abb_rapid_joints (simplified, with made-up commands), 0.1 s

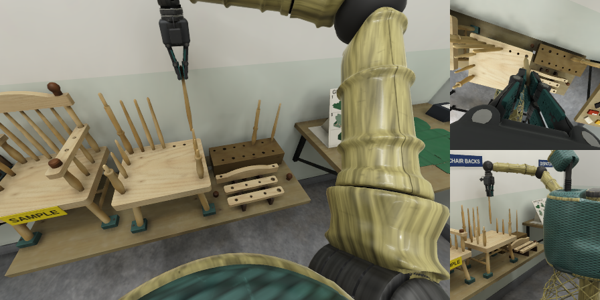R joints 129 35 70 89 122 95 -121, 754 -147 570, -1 0 -100, -17 -99 0, 9. Torso joints 545. Base. Head -24 43. Camera 126 -34 779, 67 -29 -68, -40 -92 0
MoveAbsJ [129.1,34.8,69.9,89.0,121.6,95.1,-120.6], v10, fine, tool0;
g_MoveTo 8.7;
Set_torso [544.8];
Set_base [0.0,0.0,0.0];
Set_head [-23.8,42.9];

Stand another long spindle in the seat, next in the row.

MoveAbsJ [127.7,30.2,70.5,87.1,122.1,93.3,-118.3], v400, fine, tool0;
g_MoveTo 0.0;
Set_head [-23.7,42.9];
